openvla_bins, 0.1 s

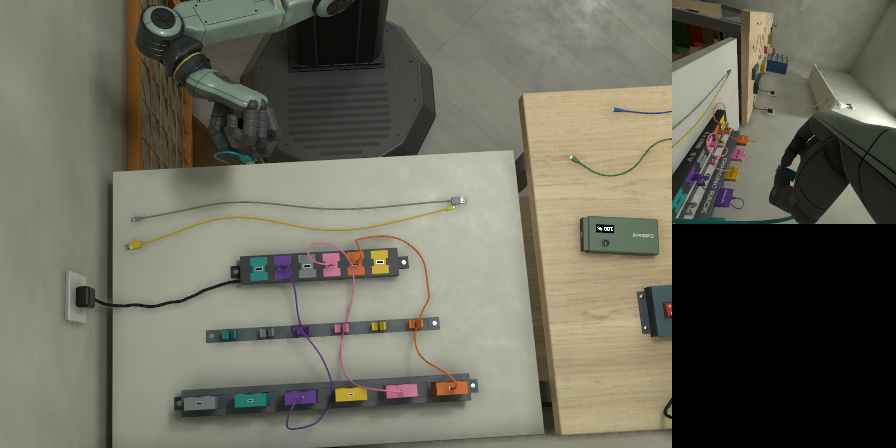R -146 -104 1248, 11 98 16, 95 -6 -30, 1, tips 24 41 129, 24 67 131, 8 54 76, -14 52 67. Base. Camera 2269, 0 -20 -98

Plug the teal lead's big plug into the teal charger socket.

128 149 138 128 115 129 0 128 128 128 128 128 128 128 128 128 128 128 128 128 128 128
